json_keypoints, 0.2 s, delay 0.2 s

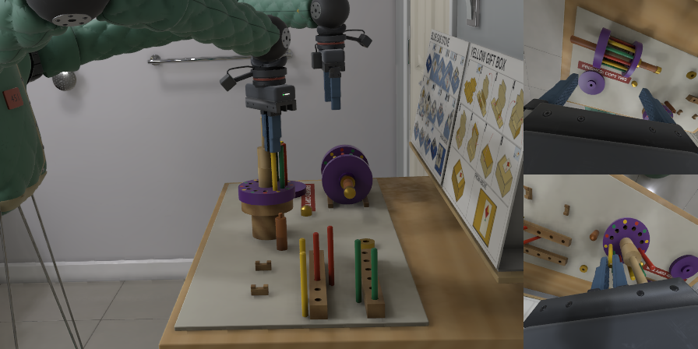R 706 -223 205, 0 -1 -100, -51 86 -1, 8. L 863 57 243, 0 0 -100, 0 -100 0, 110. Camera 647 -1591 509, 2 97 -26, 100 -4 -5
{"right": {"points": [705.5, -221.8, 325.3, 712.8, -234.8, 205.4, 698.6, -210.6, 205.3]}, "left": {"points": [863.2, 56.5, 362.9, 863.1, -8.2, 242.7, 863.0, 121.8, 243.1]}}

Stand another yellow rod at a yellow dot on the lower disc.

{"right": {"points": [707.0, -222.2, 314.3, 711.3, -230.9, 194.3, 701.1, -213.6, 194.3]}, "left": {"points": [863.9, 56.2, 362.2, 863.8, -8.3, 241.9, 863.7, 121.7, 242.4]}}
